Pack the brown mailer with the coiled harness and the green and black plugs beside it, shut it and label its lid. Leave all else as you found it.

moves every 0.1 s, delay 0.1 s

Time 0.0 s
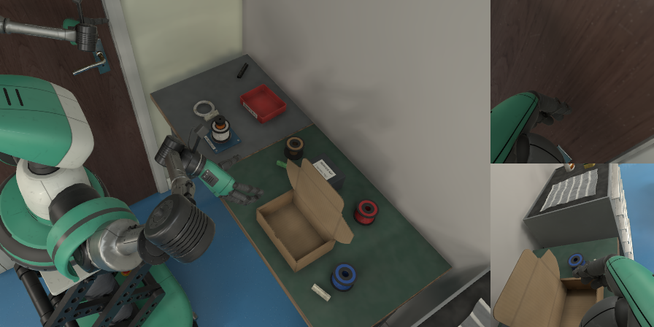C554 R507732407568554550549517414096t515488623i521606624m504606625r487607622l472604602e478667334 L378707538519542589598486486096t515512623i521394624m504394625r487393622l472396602e317669472

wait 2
Li501500500r500511501l500502501
Li502500500m501500500r500542494l502524507
Lm502500500r502564467l506554496
Li502500500r503552448l507562468
Lr502523454l504539454
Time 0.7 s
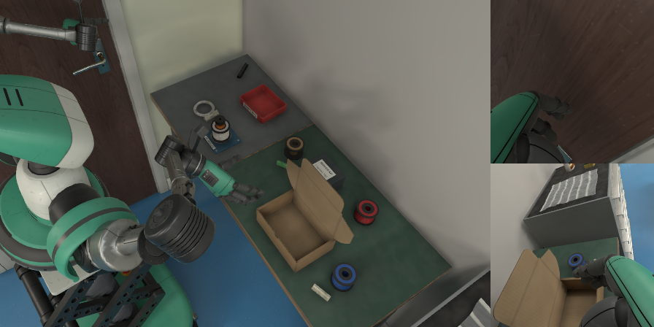C554 R507732407568554550549517414096t515488623i521606624m504606625r487607622l472604602e478667334 L378707538519542589598486486096t515512623i523395624m505394625r488436615l474421609e317669472

Lr501504475l502513465
Ll500500485
Lr500501497l501500497
Lr500500498l501500498
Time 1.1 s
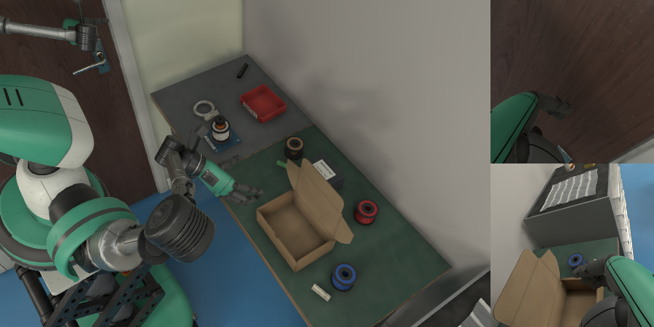C554 R507732407568554550549517414096t515488623i521606624m504606625r487607622l472604602e478667334 L378707538519542589598486486096t515512623i524395624m506394625r490460568l478462564e317669472

Ri501500500r500489501l500498501 Ll501500498
Ri502500500m501500500r500458494l502476507
Rm502500500r502436467l506446496 Ll500500498
Rm502500500r503448447l507438468
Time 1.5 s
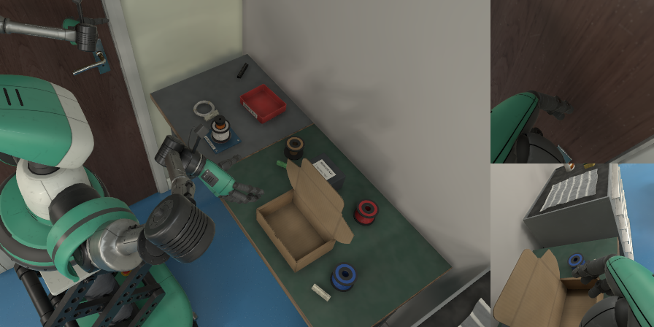C554 R507732407568554550549517414096t515488623i522605624m504606625r487579621l473590608e478667334 L378707538519542589598486486096t515512623i524395624m506394625r490460566l479462561e317669472

Ri501500500r502477454l504461454
Rr501497475l502488462
Rr500500493
Rr500500498
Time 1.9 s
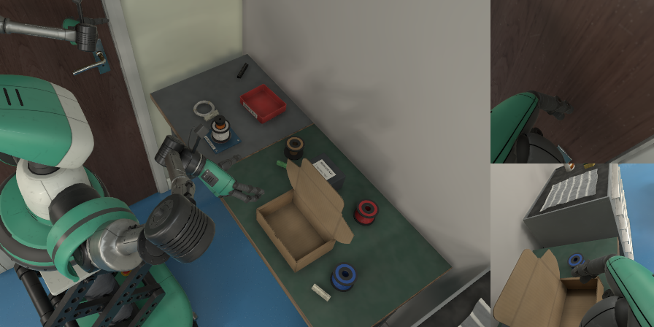C554 R507732407568554550549517414096t515488623i524605624m506606625r490541568l478539563e478667334 L378707538519542589598486486096t515512623i524395624m506394625r490460566l479462560e317669472

Rr500500498l500500498 Ll500499499
R501503498502501503500
R503508495505503507500e501504491
R505514492508506512500e501506486
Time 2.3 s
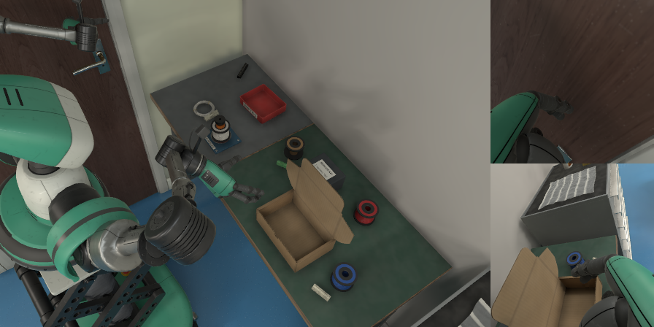C554 R507733406567555550547520414096t515488623i524605624m506606625r490540566l478539560e478668333 L378707538519542589598486486096t515512623i524395624m506394625r490460566l479461559e317669472

R505519490512508516500e501510480
R503524491516510520500e502515474
R500527493521512524500e501519470
R497528497526514528500e501523466
